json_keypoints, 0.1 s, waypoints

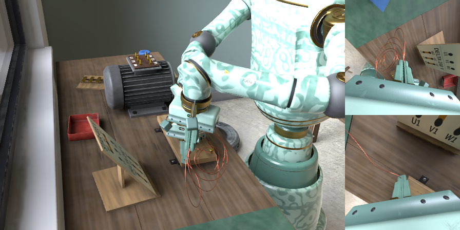R 488 168 51, 4 19 -98, 69 -72 -11, 0. L 526 310 204, 1 -14 -99, 79 -60 9, 1. Base. Camera 789 1015 716, -25 -83 -49, -96 29 0
{"right": {"points": [483.6, 146.0, 169.0, 481.2, 175.4, 52.2, 494.9, 161.1, 50.1]}, "left": {"points": [525.4, 327.4, 322.7, 534.4, 303.8, 204.9, 517.8, 316.5, 203.0]}, "base": [0.0, 0.0, 0.000]}

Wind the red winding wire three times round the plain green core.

{"right": {"points": [494.4, 137.1, 169.9, 492.6, 166.4, 53.1, 505.0, 150.9, 50.7]}, "left": {"points": [525.7, 325.2, 328.4, 533.4, 301.5, 210.6, 517.7, 313.8, 208.7]}, "base": [-0.1, -0.2, -0.001]}
